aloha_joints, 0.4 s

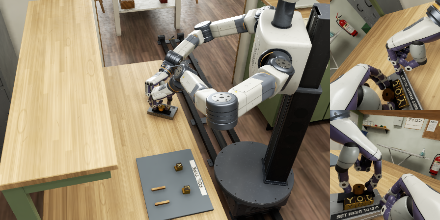R joints 62 22 -79 95 -130 28 -136, 546 139 27, -2 58 -81, 73 57 39, 0, tips 21 44 80, 17 51 125, 6 43 74, -10 40 66, -23 38 60. L joints 103 57 -113 125 51 -62 76, 508 195 48, 0 0 -100, -100 9 0, 34, tips 15 -22 124, 24 -71 126, 7 -71 125, -10 -40 66, -22 -39 59. Torso joints 584. Base. Camera 326 1281 1004, 11 -74 -66, -99 -15 0
[1.793, 0.989, -1.976, 2.190, 0.896, -1.085, 1.334, 0.35, 0.015, -0.022, 0.124, 0.024, -0.071, 0.126, 0.007, -0.071, 0.125, -0.010, -0.040, 0.066, -0.022, -0.039, 0.059, 1.080, 0.386, -1.372, 1.652, -2.266, 0.481, -2.373, 0.00, 0.021, 0.044, 0.080, 0.017, 0.051, 0.125, 0.006, 0.043, 0.074, -0.010, 0.040, 0.066, -0.023, 0.038, 0.060, 0.584, 0.000, 0.000, 0.000]

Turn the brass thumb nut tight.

[1.712, 0.724, -1.873, 2.088, 1.014, -1.679, 2.135, 0.35, 0.015, -0.022, 0.125, 0.024, -0.071, 0.126, 0.007, -0.071, 0.125, -0.010, -0.040, 0.065, -0.021, -0.039, 0.059, 1.077, 0.384, -1.380, 1.643, -2.261, 0.484, -2.376, 0.00, 0.021, 0.044, 0.081, 0.017, 0.051, 0.124, 0.006, 0.043, 0.074, -0.010, 0.040, 0.066, -0.022, 0.038, 0.061, 0.584, 0.000, 0.000, 0.000]
